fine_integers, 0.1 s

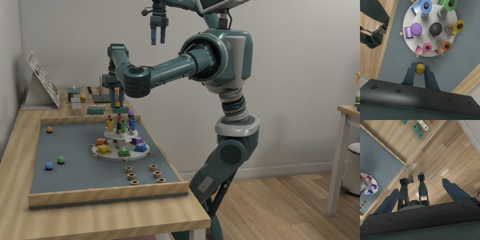R 378 -174 389, 0 0 -100, 0 -100 0, 110. L 378 269 172, 1 0 -100, 68 73 0, 23. Base. Camera -329 1688 557, 29 -92 -27, -95 -31 4
37831,-17373,38899,-31410,-8,7,11000,37818,26935,17217,11499,29184,27,2265,0,0,0

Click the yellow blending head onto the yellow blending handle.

37831,-17373,38903,-31415,-7,2,11000,36656,31488,18639,11501,29222,45,1365,-7,5,0
